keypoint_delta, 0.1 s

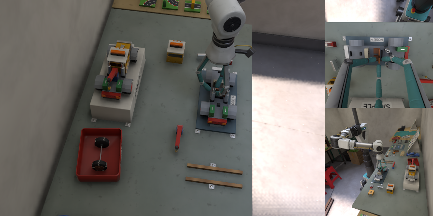R 196 945 818, 3 100 1, -61 3 -79, 20, tips 0 -16 199, 14 8 200, -14 8 199. Camera 1016, 3 79 61, 100 -3 0

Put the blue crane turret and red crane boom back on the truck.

R495454489504498520496501498t500494501i505503500m496503500
